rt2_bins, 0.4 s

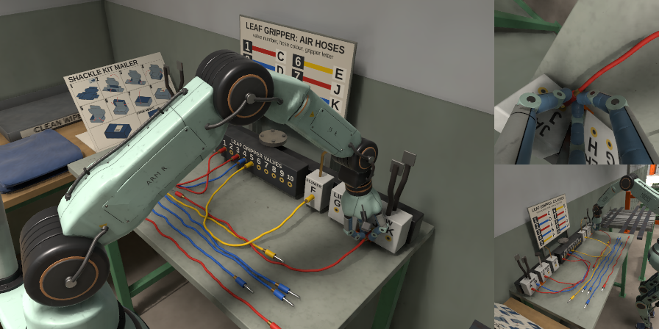R 598 -197 58, 20 -15 -97, -16 97 -18, 6, tips 0 -16 145, 6 5 143, -7 6 144. Base. Camera -136 -529 752, 59 60 -54, 71 -70 0

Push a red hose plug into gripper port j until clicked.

0 126 128 127 128 107 128 231 127 109 137 138 139 134 120 140 134 128 128 128
